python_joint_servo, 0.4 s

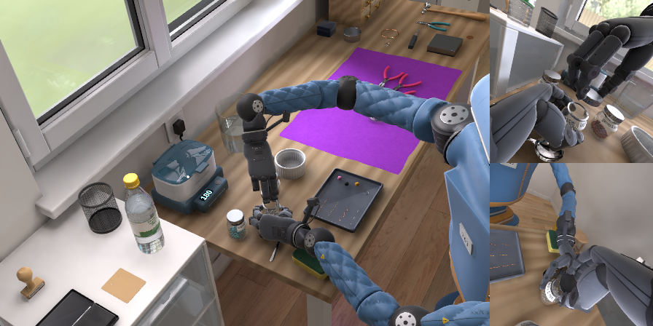R joints 88 63 -59 87 114 -87 -60, 561 -349 855, 0 0 -100, 10 99 0, 35, tips 17 19 124, 26 72 125, 6 71 124, -14 43 56. L joints 78 -16 -86 60 21 -23 118, 560 -348 779, -15 -88 -44, -99 17 0, 42, tips 16 -17 124, 26 -74 124, 6 -76 124, -13 -40 62. Torso joints 175. Camera 735 634 1847, -9 -74 -66, -97 21 -10
right.servo_j([1.537, 1.100, -1.036, 1.512, 1.988, -1.517, -1.054])
right.gripper.move(0.035)
right.move_thumb(0.017, 0.019, 0.124)
right.move_index(0.026, 0.072, 0.125)
right.move_middle(0.006, 0.071, 0.124)
right.move_ring(-0.014, 0.043, 0.056)
left.servo_j([1.369, -0.287, -1.503, 1.040, 0.370, -0.407, 2.056])
left.gripper.move(0.042)
left.move_thumb(0.016, -0.017, 0.124)
left.move_index(0.026, -0.074, 0.124)
left.move_middle(0.006, -0.076, 0.124)
left.move_ring(-0.013, -0.040, 0.062)
torso.move(0.175)

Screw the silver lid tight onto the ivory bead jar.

right.servo_j([1.528, 1.101, -1.037, 1.516, 1.986, -1.510, -1.056])
right.gripper.move(0.021)
right.move_thumb(0.019, 0.045, 0.117)
right.move_index(0.025, 0.058, 0.121)
right.move_middle(0.006, 0.059, 0.121)
right.move_ring(-0.013, 0.043, 0.056)
left.servo_j([1.368, -0.287, -1.503, 1.038, 0.369, -0.405, 2.056])
left.gripper.move(0.027)
left.move_thumb(0.023, -0.072, 0.097)
left.move_index(0.024, -0.044, 0.115)
left.move_middle(0.006, -0.046, 0.112)
left.move_ring(-0.013, -0.041, 0.058)
